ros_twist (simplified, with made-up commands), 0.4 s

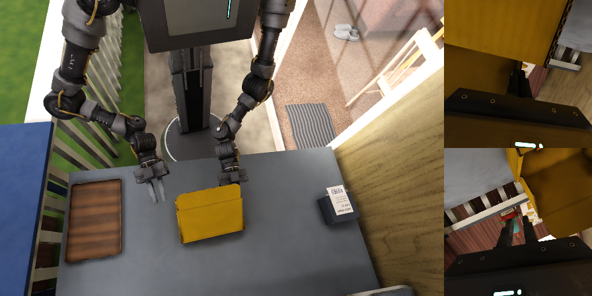R 537 -260 175, 97 7 -22, -3 98 19, 21. L 617 14 120, 99 -6 -13, 6 100 -1, 2. Base. Camera 742 -162 1023, -36 18 -91, 28 96 8

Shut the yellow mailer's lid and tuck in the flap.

right_twist: {linear: {x: 0.046, y: -0.015, z: 0.081}, angular: {x: -0.51, y: 0.69, z: 0.86}}
right_gripper: {position: 0.021}
left_twist: {linear: {x: 0.000, y: 0.000, z: 0.000}, angular: {x: 0.00, y: 0.00, z: 0.00}}
left_gripper: {position: 0.000}
cmd_vel: {linear: {x: 0.000, y: 0.000}, angular: {z: 0.000}}
